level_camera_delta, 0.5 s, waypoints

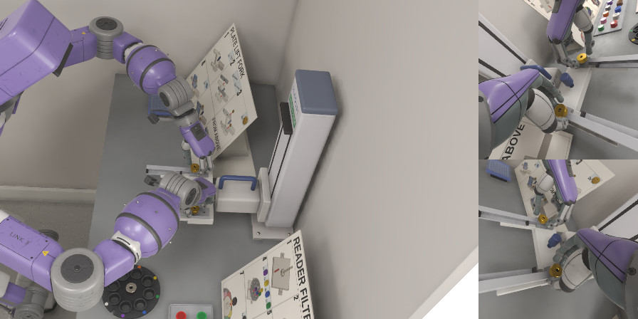R 37 1121 780, 0 100 -1, 56 1 83, 31, tips 15 24 124, 24 71 125, 6 70 125, -10 40 64. L 30 1120 920, 0 100 1, -76 -1 65, 30, tips 15 -24 124, 24 -70 125, 6 -69 124, -10 -41 60. Base. Camera 2026, 10 76 65, 99 -14 0

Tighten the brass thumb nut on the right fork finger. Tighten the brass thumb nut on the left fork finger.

R501501500500388501487t500507500i500492500m500493500r500500501 L501501500499387499491t500495500i500504499m500504501r500501506 B499501500
